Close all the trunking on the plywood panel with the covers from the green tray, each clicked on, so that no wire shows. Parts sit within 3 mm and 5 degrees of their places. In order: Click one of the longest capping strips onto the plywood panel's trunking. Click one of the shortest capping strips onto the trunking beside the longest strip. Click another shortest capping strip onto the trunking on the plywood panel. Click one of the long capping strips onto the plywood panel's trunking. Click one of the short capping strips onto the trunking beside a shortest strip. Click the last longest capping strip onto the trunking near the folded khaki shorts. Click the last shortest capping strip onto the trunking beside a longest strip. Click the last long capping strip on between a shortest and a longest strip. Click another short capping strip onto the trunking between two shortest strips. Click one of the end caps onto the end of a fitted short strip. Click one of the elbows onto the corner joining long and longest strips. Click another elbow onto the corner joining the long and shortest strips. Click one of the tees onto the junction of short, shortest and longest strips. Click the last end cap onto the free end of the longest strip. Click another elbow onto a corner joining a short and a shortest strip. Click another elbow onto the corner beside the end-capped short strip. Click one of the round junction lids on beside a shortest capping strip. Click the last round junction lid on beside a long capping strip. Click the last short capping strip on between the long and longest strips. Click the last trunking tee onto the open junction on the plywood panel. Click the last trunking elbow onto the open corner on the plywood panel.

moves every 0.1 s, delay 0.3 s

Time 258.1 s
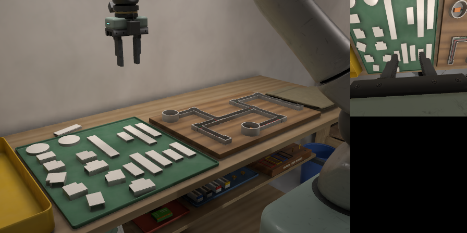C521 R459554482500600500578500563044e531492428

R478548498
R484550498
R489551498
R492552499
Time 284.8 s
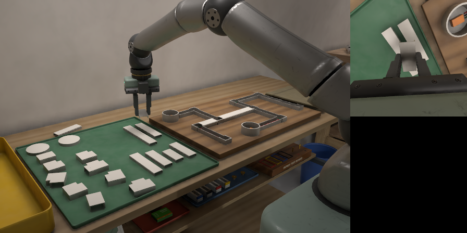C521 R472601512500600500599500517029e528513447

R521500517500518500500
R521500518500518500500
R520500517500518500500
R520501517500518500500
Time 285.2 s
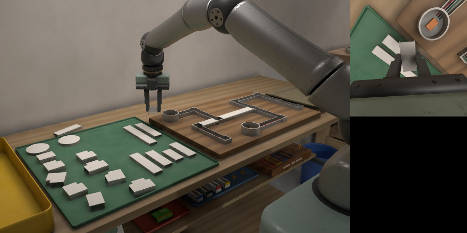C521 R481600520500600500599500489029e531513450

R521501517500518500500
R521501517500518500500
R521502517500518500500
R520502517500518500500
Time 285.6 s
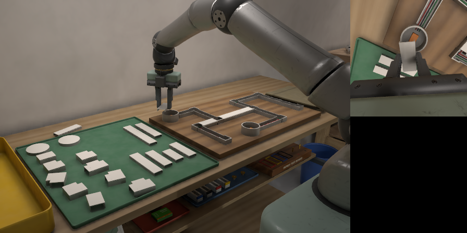C521 R490600528500600500593500462029e533514453

R520502517501518500500
R519504517501517500500
R517507515500516500500
R513509511500512500500
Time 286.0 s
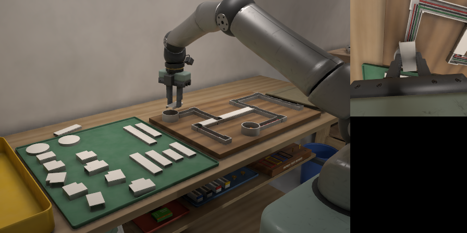C521 R499601535500600500579500438029e536516457

R508509507500507500500
R504506503
R502502501500501500500
hold
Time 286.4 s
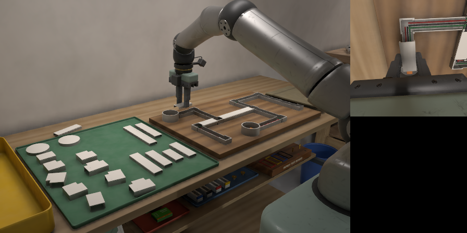C521 R506604541500600500564500423029e538519461

hold
R499506500
R499511500
R499512500
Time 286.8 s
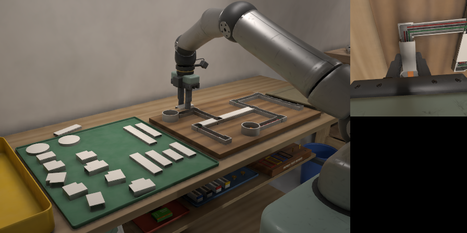C521 R507605542500600500563500422029e538519461

R500511500
R500512500
R500514500
R500516500
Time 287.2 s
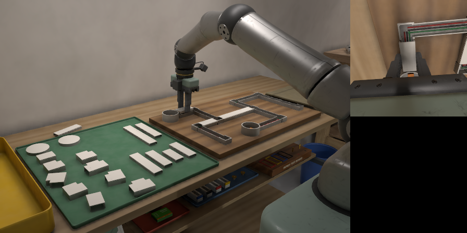C521 R506609542500600500563500422029e537522462

R500521500e494512501
R500522500e494511500
R500523500500500499500e497509501
hold
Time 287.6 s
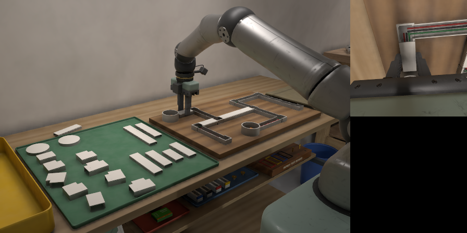C521 R506611542500600501563501422029e536523462

hold
R500511500
R500500500
R500498500
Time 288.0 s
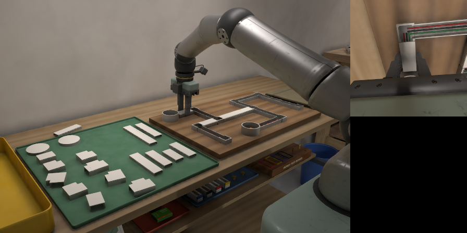C521 R506611542500600501563501422029e536523462

hold
hold
R500498500500500500510
R500498500500500500508
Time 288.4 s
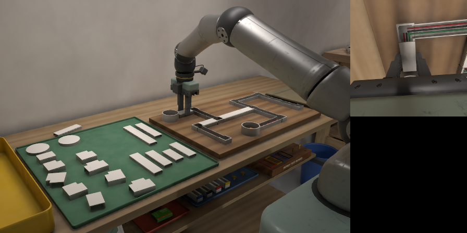C521 R506611541500600501563500422029e536522461

hold
hold
R499495498500499499500
R498484496500498500500
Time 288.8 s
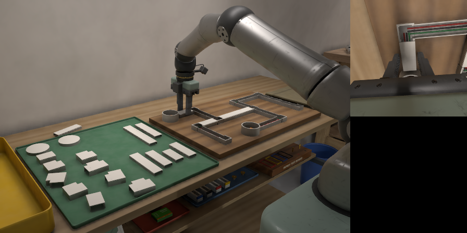C521 R507611542500600501563501422037e537522461

R495478488500494500500
R492481476500488500500
R489487467499483500500
R488492465499482500500
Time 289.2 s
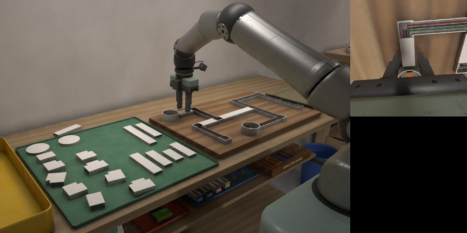C521 R506605539500600501566501425037e536517459

R488495466500482500500
R487497465500482500500
R488498465500482500500
R488500465500482499500
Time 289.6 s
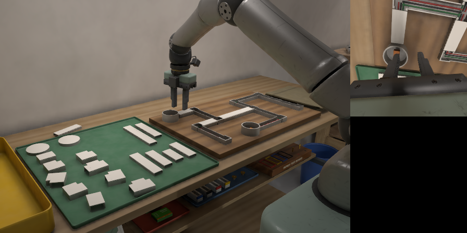C521 R500601524500600501584501445037e535506449

R488500465499482499500
R488500465499482500500
R488500465500482500500
R487499465500482500500
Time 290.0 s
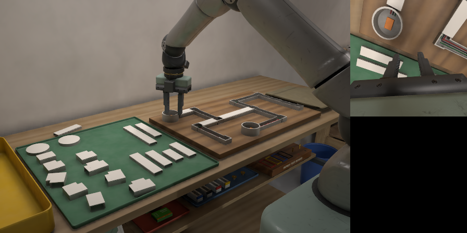C521 R495600509500600500595500470037e535498440

R487500465499482500500
R489500466499482500500
R488500465500482500500
R488500465500482500500
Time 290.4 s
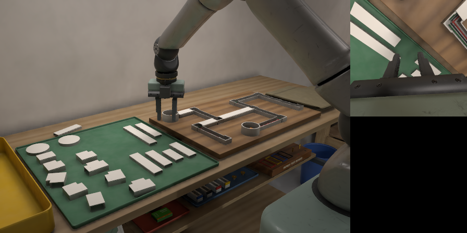C521 R490600493500600500600500498037e536492433

R488501465500482500500
R488502465500482500500
R488503465500482500500
R488505466500482499500
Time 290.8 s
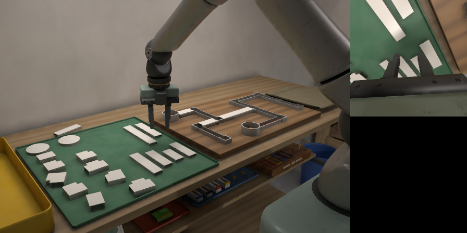C521 R485600478500600500597500525037e537488426

R488508466499483500500
R488512467499483500500
R491514474500486500500
R495517484500492500500
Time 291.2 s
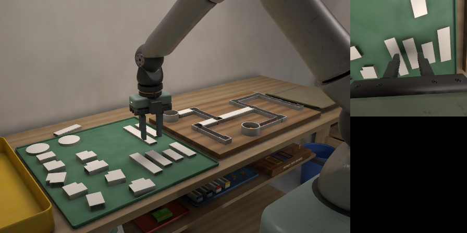C521 R480603463500600500586500551037e536486421

R498513493500497500500
R499506498500499500500
hold
hold
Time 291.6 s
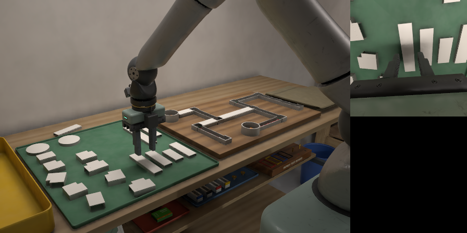C521 R477609455500600500578500562037e533488420

hold
hold
R500510500
R500519500
R500520500
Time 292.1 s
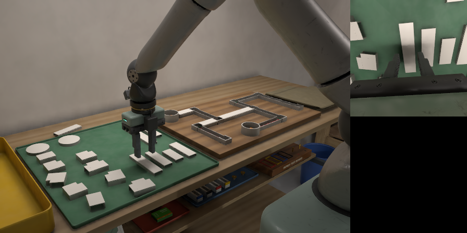C521 R477609455500600500578500563037e533488420

R501515500
R500509500
hold
hold
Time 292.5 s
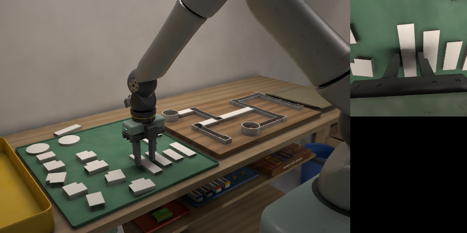C521 R477617455500600500578500562037e529492422

R500500500500500500483
hold
hold
hold
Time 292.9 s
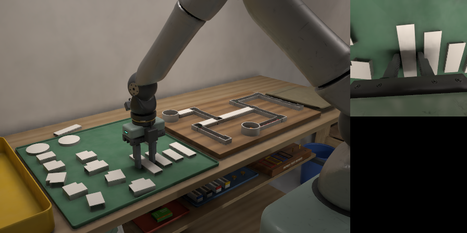C521 R477618455500600500578500562029e529493422

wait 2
R501487501
R504475503500502500500
R515468509500507500500
R527468516500512500500
R537474522500515500500
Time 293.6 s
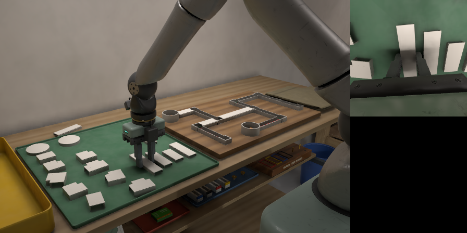C521 R477614455500600500578500562029e532490421

R542484525500517500500
R542492525499518500500
R543496526499519500500
R543499526500519499500
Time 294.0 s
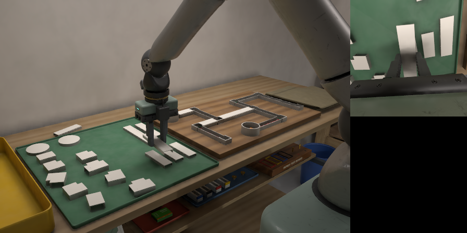C521 R490602463500600500589500546029e543481421

R543499526501519499500
R543500526500519500500
R543500526500518500500
R543500526500518500500
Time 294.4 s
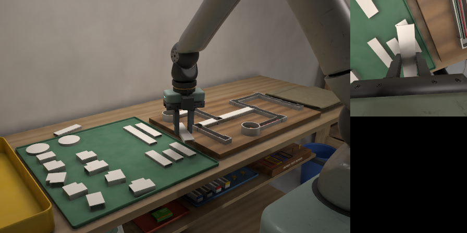C521 R509600474500600500598500519029e550478424

R543500525500519500500
R543500525500519499500
R543500526500518499500
R542500526500518500500e506504512
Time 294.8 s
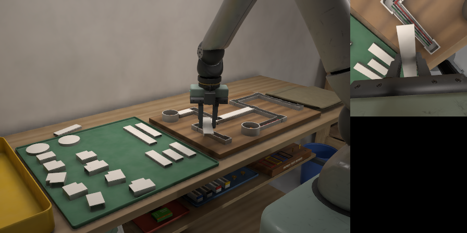C521 R528600486499600500600500491029e556478428

R543501526500519500500e506505514
R542501525500518500500
R543500526501518500500
R543501526501519500500
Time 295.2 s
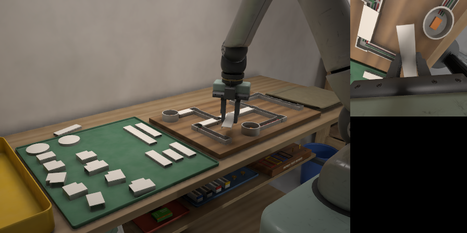C521 R547600497500600499593500463029e559479434

R542503526500518499500
R541505525500517499500
R538507522500516500500
R527509516500512500500
